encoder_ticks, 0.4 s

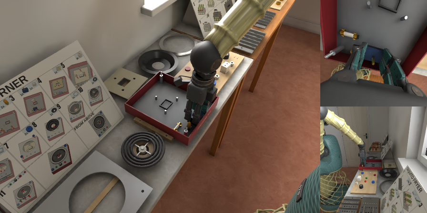R joints 144 29 35 130 -60 -49 67, 547 -121 46, 0 0 -100, -1 -100 0, 43. Torso joints 466. Camera 355 396 664, 37 -57 -74, -83 -56 1
3691,2372,2445,3525,1371,1489,2807,43,466

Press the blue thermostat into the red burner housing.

3679,2364,2436,3524,1359,1505,2813,33,465
